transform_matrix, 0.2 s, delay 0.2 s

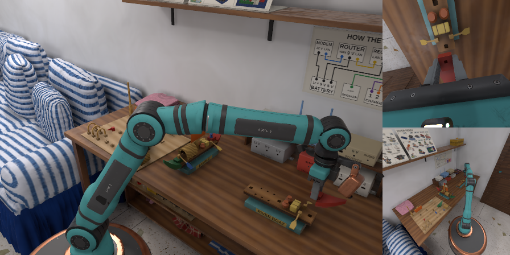R 541 -698 940, 0 2 -100, 100 5 0, 28. Base. Camera -299 -938 1609, 63 61 -48, 69 -73 -1
matrix: -0.049 0.999 -0.003 0.541 0.999 0.049 0.015 -0.698 0.015 -0.002 -1.000 0.940; gripper: 0.028
base: 0.000 0.000 0.000

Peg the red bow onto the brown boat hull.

matrix: -0.048 0.999 -0.002 0.540 0.999 0.049 0.011 -0.700 0.011 -0.001 -1.000 0.886; gripper: 0.000
